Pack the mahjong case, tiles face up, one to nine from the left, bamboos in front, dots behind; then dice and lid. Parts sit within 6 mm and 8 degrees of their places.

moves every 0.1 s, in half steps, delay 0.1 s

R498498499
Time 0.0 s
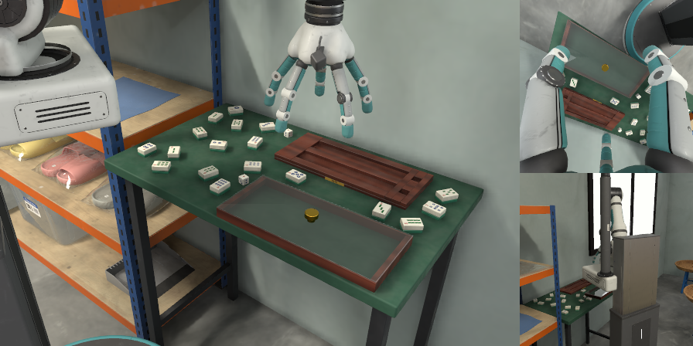C531 R525587447500600500454500589158t500410647i585472647m553573647r447573647l415472647e450457438

Ri502499499l498499499
Ri510497495l490497495
Ri519494489l481494489
Ri518494489l482494489
Ri516495489l484495489
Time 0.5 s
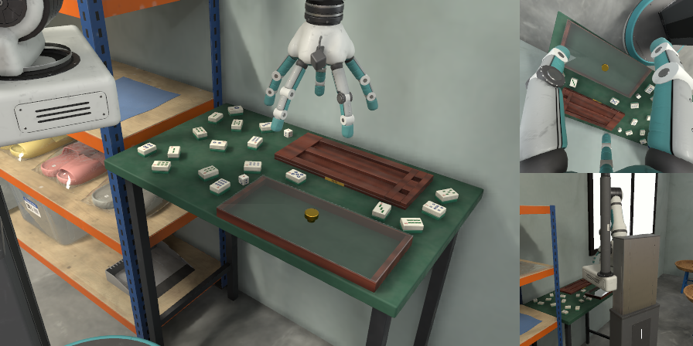C531 R525587448500600500454500589158t500410647i598468640m553573647r447573647l402468640e450457438

Ri512496491l488496491
hold
hold
hold
B500496505
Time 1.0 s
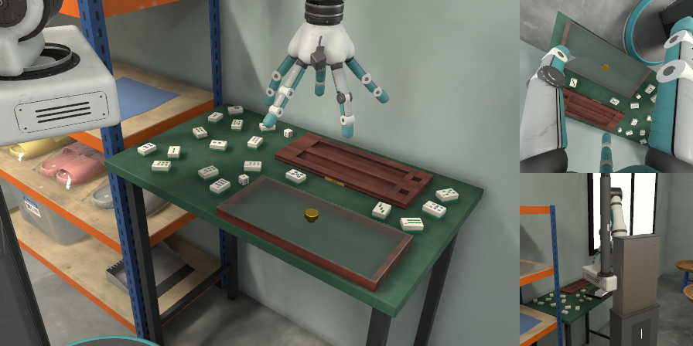C531 R525587448500600500454500589158t500410647i612463630m553573647r447573647l388463630e450457438

B500487518
B500474535
B500462550
R501500492 B501454561
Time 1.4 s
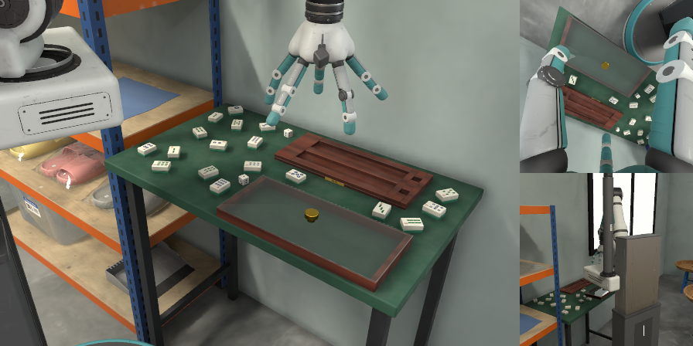C531 R526587450500600500450500586158t500410647i612464630m553573647r447573647l388464630e451457436

B501450567
B501451567
B501456561
B501464550
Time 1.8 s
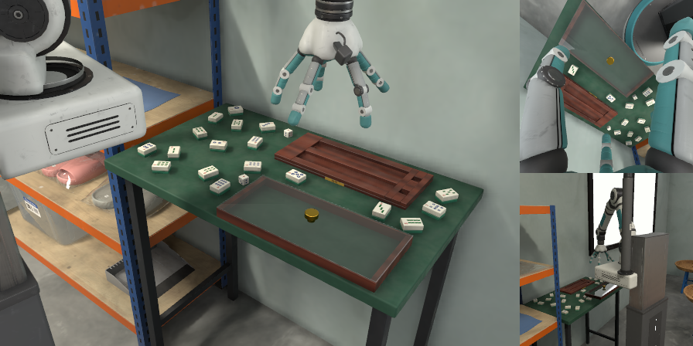C531 R530588455500600500434500576158t500410647i612464630m553573647r447573647l388464630e459457428

B500475534
B500488517
hold
hold
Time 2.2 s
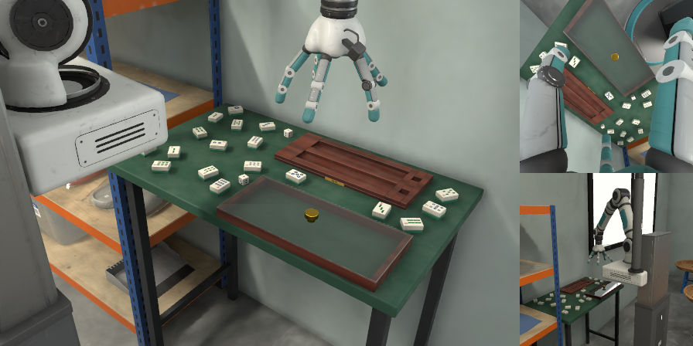C531 R532588459500600500427500568158t500410647i612464630m553573647r447573647l388464630e464457425

hold
hold
hold
hold
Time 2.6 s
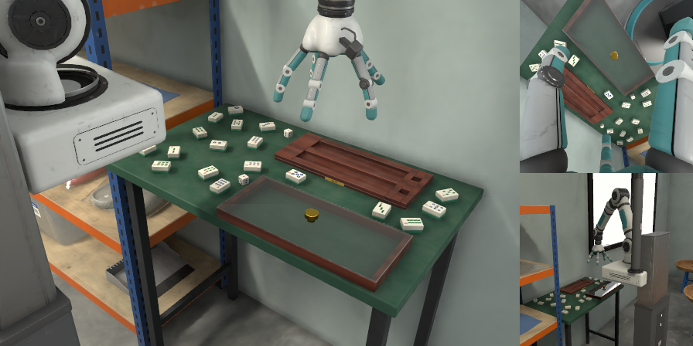C531 R531588459500600500427500568158t500410647i612464630m553573647r447573647l388464630e464457425

hold
hold
R499506497e500506500
R499520497e500522500
R499536497e500536500
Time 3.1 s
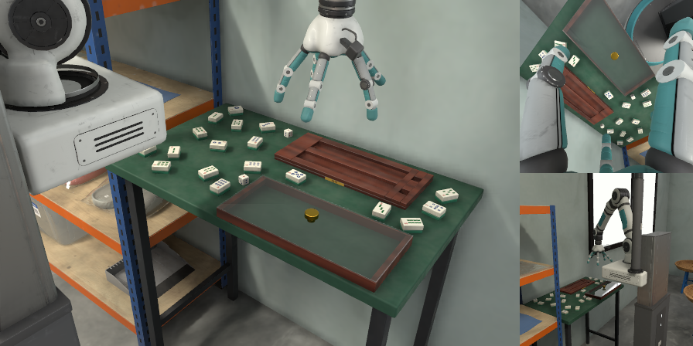C531 R532588459500600500427500568158t500410647i612464630m553573647r447573647l388464630e464457425

R498546499e504544502
R498552499e505546502
R499546497e504544502
R499538497e500542500
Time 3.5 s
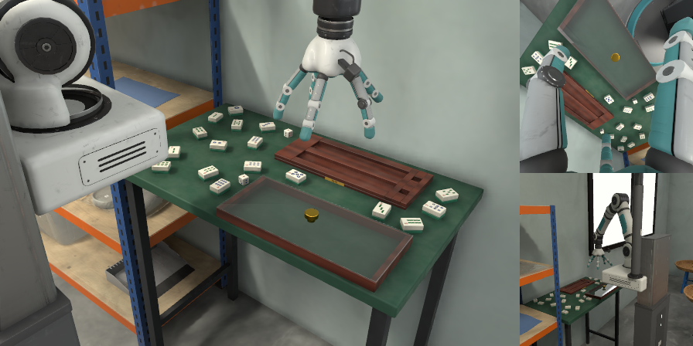C531 R531598459500600500427500568158t500410647i612464630m553573647r447573647l388464630e465466425

R499536497e498540499
R499534497e496540498
R499524497e493534497
hold
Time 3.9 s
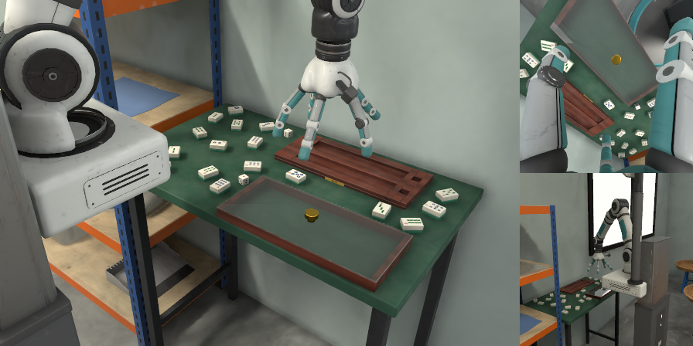C531 R532606459500600500427500568158t500410647i612464630m553573647r447573647l388464630e465475425

hold
hold
R500500500
hold
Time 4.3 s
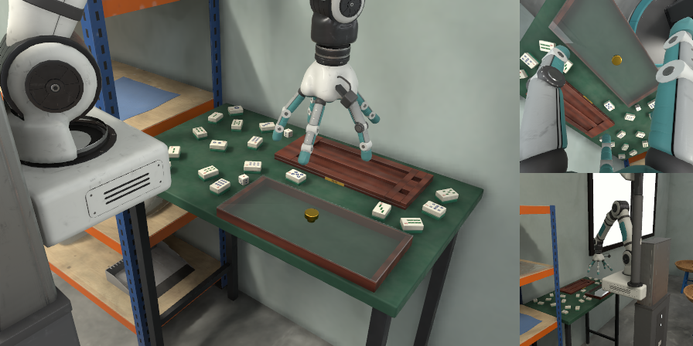C531 R531607459500600500427500568158t500410647i612464630m553573647r447573647l388464630e464477425

R497498501500502500500t500503500m498498500r502498500
R493498506500510500500t500506500m496495500r504495500
R487500519500518500500t500509500m495493500r505493500
R477500538500526500500t500510500m494492500r506492500
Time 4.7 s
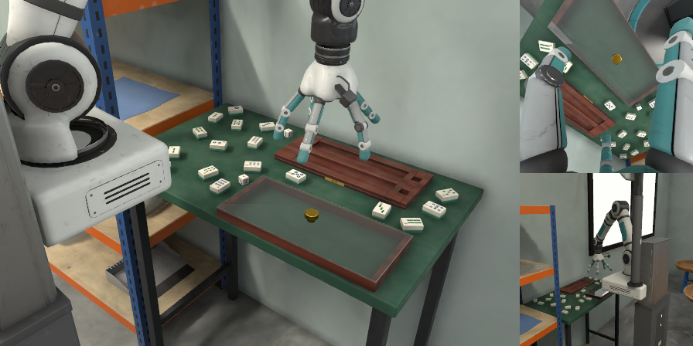C531 R531607460500600500429500570157t500413647i612464630m551570647r449570647l388464630e464477425

R470498554500530500500t500509500m494492500r506492500
R464498563500530500500t500507500m494491500r506491500
R462498566502530501500t500506500m494491500r506491500
R464498567503528499500t500505500m494491500r506491500
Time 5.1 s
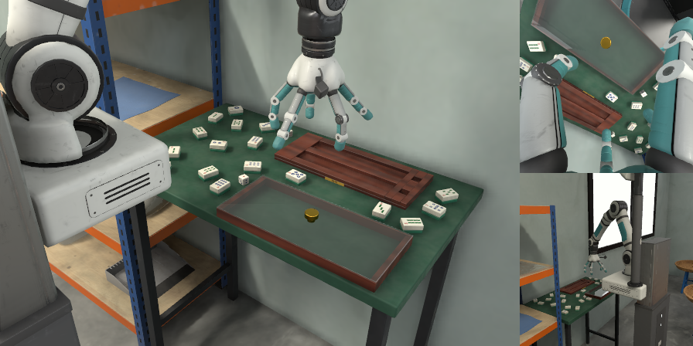C531 R525607471500600499445501583132t500425647i612463630m543560647r457560647l388463630e462477429

R465498565501526498500t500506500m494491500r506491500
R463500565500524500500t500507500m494491500r506491500
R463500565502524501500t500508500m493491500r507491500
R465498565502524501500t500508500m493491500r507491500
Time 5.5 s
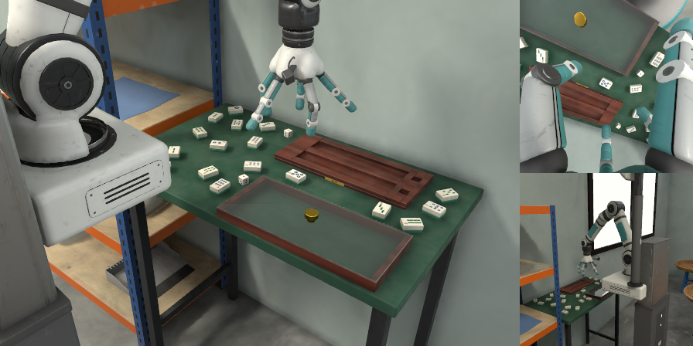C531 R518608485500600499462501593109t500433647i612463630m536549647r464549647l388463630e460478434

R465498565502524501500t500508500m493491500r507491500
R465500565502522501500t500508500m493491500r507491500
R463500565502522501500t500508500m493490500r507490500
R463502565502524501500t500509500m493490500r507490500
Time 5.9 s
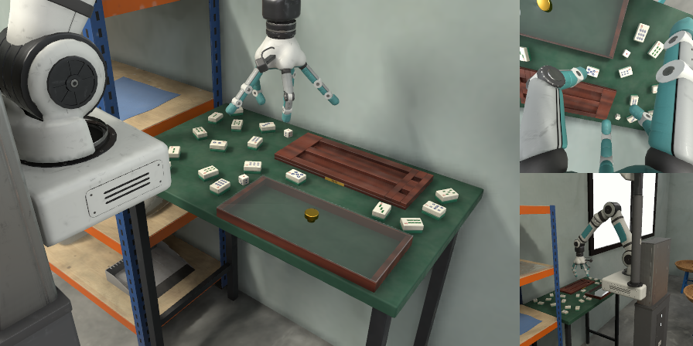C531 R510608500500600500479501598085t500443647i612463630m528538647r472538647l388463630e459480440

R463502565502524501500t500510500m497495500r503495500
R465502565502522501500t500511500m497495500r503495500
R465504565500522500500t500511500
R465506565500522500500t500508500m498498500
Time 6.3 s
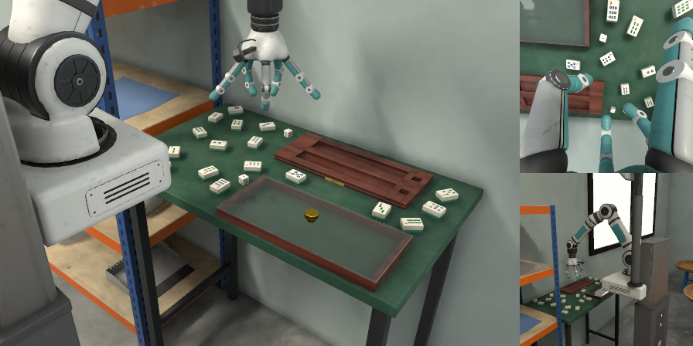C531 R502608514500600500497500600063t500455647i612463630m522530647r478530647l388463630e457483448

R465506565502522501500t500506499r501499499
R466508563502524501500t500503499m498498499r502498499
R465510561502524501500t500506498i499500501m496495498r504495498l501500501
R464512563502522501500t500502500i501500499m500500499r500501500l499500499
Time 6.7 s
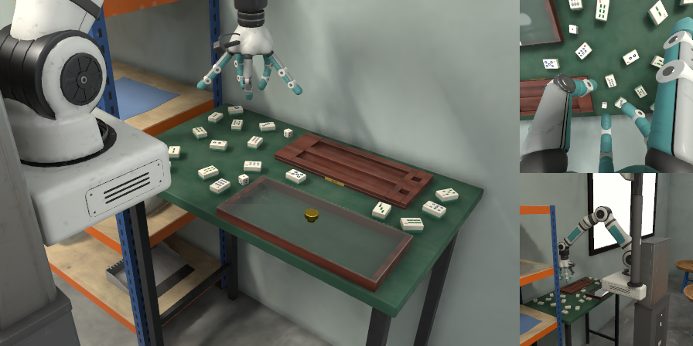C531 R495610529500600499514501599053t500464646i612463630m520527647r480527646l388463630e456487456

R466512563502522501500t500503499i500500499m498498499r502498499l500500499
R466516563500524500500t500499501i502500498m502502501r498502501l498500498
R466518562500524500500i503499497l497499497
R466522562503522499500
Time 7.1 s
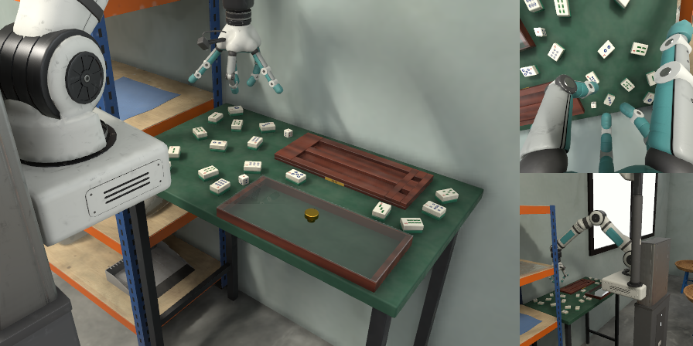C531 R487613543500600499531501595047t500467646i610464632m518525646r482525646l390464632e454494465

R467524560503522499500
R468528558502524501500r500501500
R469534556502524501500
R470540553502524501500
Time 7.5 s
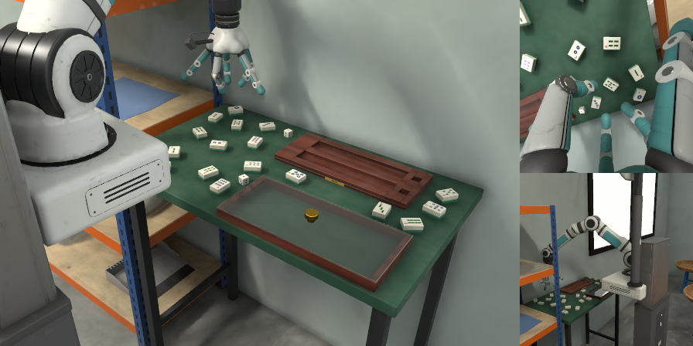C531 R480619556500600499547500588051t500466647i612464630m520527647r480527647l388464630e453502474

R472546549502522501500
R477552542502522501500
R480558535503522499500
R485562524503518499500
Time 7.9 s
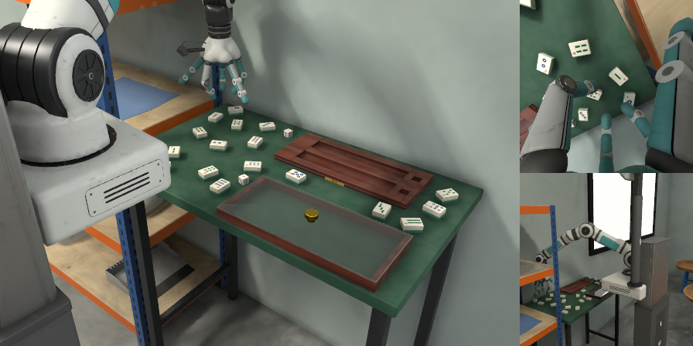C531 R474629567500600499561501579051t500466647i612464630m520527647r480527647l388464630e451514483

R490558513500514500500
R496542505500510500500
R500522500
R501506498
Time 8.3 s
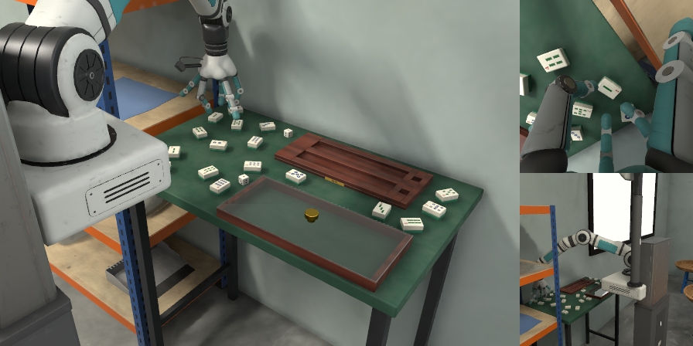C531 R472642571500600499570501571051t500466647i612464630m520527647r480527647l388464630e451524488

hold
hold
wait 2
R500496496
hold
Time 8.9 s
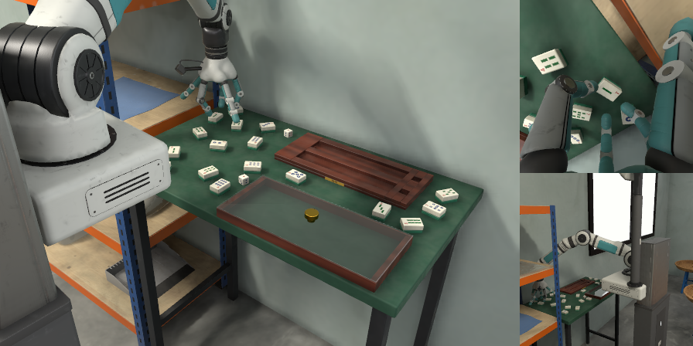C531 R472643572500600500570500571051t500466647i612464630m520527647r480527647l388464630e451525488

hold
hold
R497508497
R495520496502502501500
R497524497
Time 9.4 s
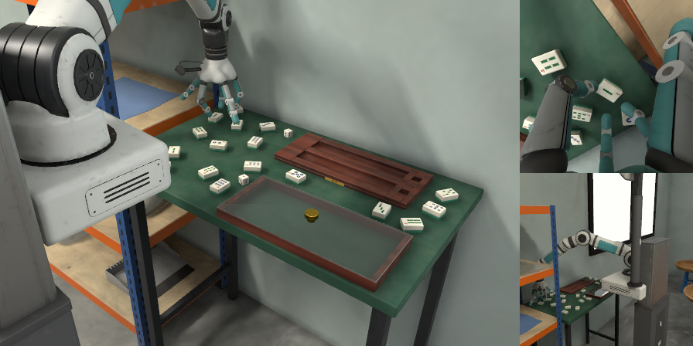C531 R471644571500600500570500571051t500466647i612464630m520527647r480527647l388464630e451525488

R501520498t500502500i501500499m499499500r501499500l499500499
R501510498t500505500m497496500r503496500
hold
Rt500505500m497496500r503496500
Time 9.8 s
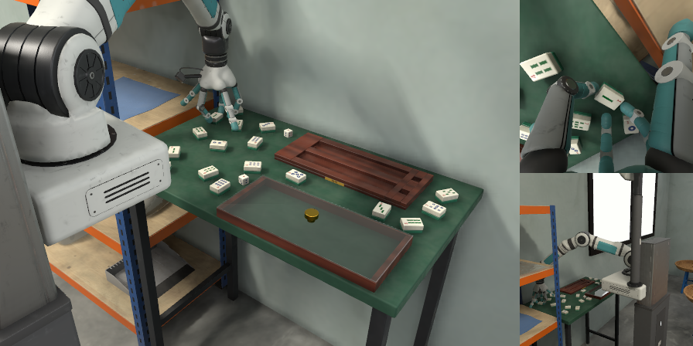C531 R471648571500600500571500571046t500469647i611464631m518525647r482525647l389464631e451527489

Rt500502499i501499499m499499499r501498499l499499499
Rt500502499m499499499
R500494496i499500500m499498499r501499499l501500500
R502480496
R506460492i499501501l501501501
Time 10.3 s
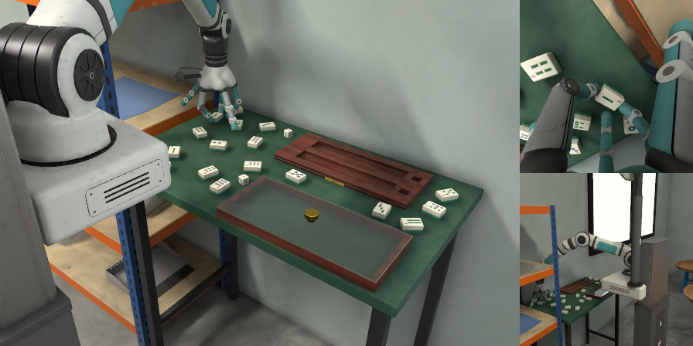C531 R471648571500600500571500571040t500472646i611464631m517523646r484522646l389464631e451527489

R529444469503504499500i498501502l502501502
R556438442503508497500
R580450422503508497500
R591470411503508497500
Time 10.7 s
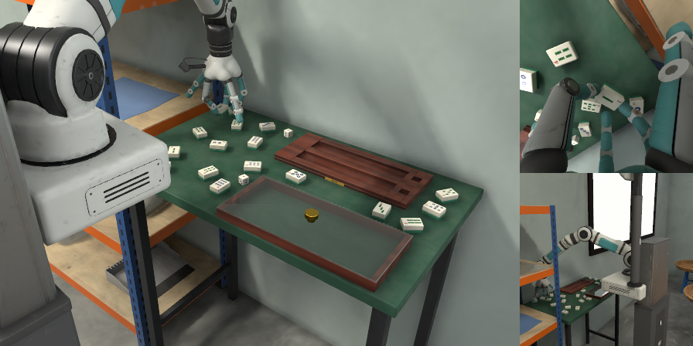C531 R477638565501600502573498569040t500472646i608465633m517523646r484522646l392465633e453516483

R595486408503508497500
R593492408503508497500
R594496406503508497500
R596498407503508497500
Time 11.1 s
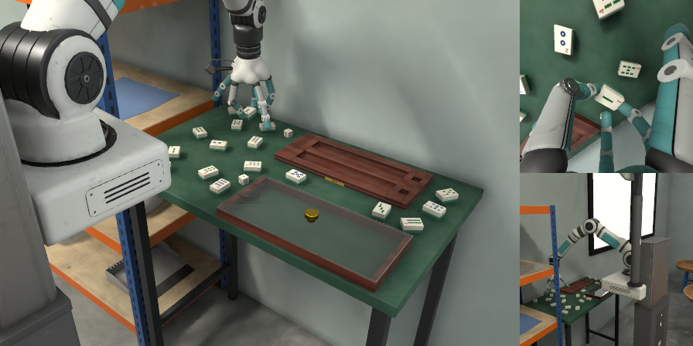C531 R497634547503600505576495564040t500472646i608465634m517523646r484522646l392465634e462505473

R596500407503508497500
R593502408503508497500
R591506411504508495500
R582514418504508495500
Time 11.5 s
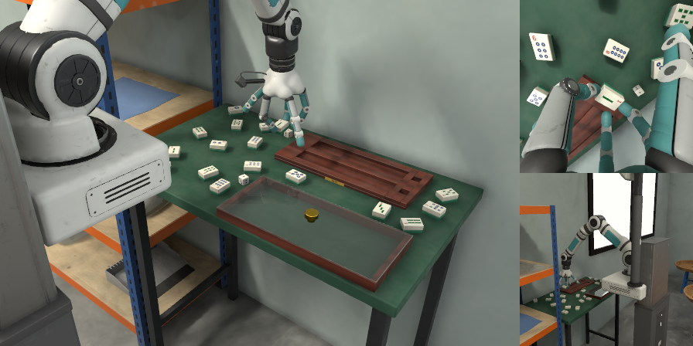C531 R518634527505600508580491559040t500472646i608465634m517523646r484522646l392465634e471501463

R558522443502508496500
R529524469501506498500
R509516489
hold
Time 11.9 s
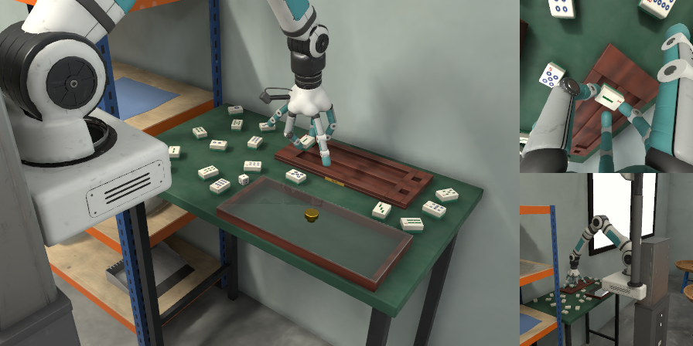C531 R530639515507599510583489555040t500472646i608465634m517523646r484522646l392465634e478502458

hold
hold
R500508500
R500518500502498501500
